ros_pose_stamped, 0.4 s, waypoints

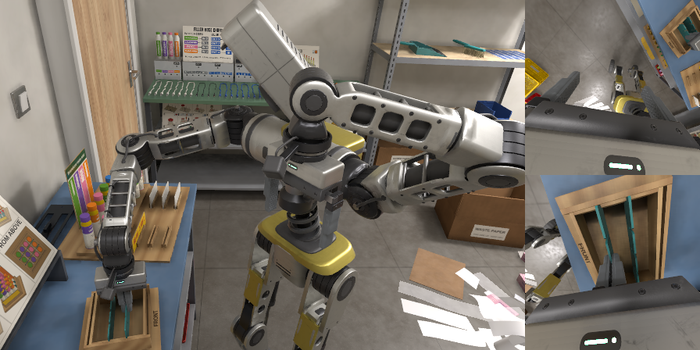R 475 -137 75, -1 0 -100, 89 -46 -1, 2. L 321 246 493, 0 0 -100, 0 -100 0, 110. Base. Camera 719 570 865, -60 -62 -50, -74 67 6
right_pose: {position: {x: 0.4752, y: -0.1372, z: 0.0747}, orientation: {x: -0.856, y: -0.517, z: 0.003, w: 0.003}}
right_gripper: {position: 0.0020}
left_pose: {position: {x: 0.3205, y: 0.2456, z: 0.4929}, orientation: {x: 1.000, y: 0.000, z: 0.000, w: 0.000}}
left_gripper: {position: 0.1100}
base: {forward: 0.0000, left: 0.0000, turn_left: 0.000}

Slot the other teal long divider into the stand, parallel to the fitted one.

right_pose: {position: {x: 0.4754, y: -0.1369, z: 0.0623}, orientation: {x: -0.856, y: -0.518, z: 0.001, w: -0.001}}
right_gripper: {position: 0.0160}
left_pose: {position: {x: 0.3204, y: 0.2456, z: 0.4929}, orientation: {x: 1.000, y: 0.001, z: 0.000, w: 0.000}}
base: {forward: 0.0000, left: -0.0001, turn_left: 0.000}
